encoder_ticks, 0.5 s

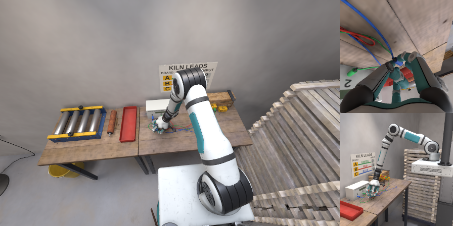R joints -13 59 102 -113 -28 42, 540 225 56, 1 44 -90, 2 90 44, 44, tips 0 28 100, 13 -1 145, 18 25 147, -18 25 147, -12 0 144. Torso joints 857. Base. Camera 17 182 974, 59 -6 -81, -10 -100 0
1897,2718,3213,759,1733,2526,44,0,28,100,13,-1,145,18,25,147,-18,25,147,-12,0,144,857,0,0,2048

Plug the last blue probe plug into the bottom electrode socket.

2012,2632,3350,841,1745,2492,44,0,27,99,-1,0,137,18,25,147,-17,25,147,1,0,137,857,0,0,2048
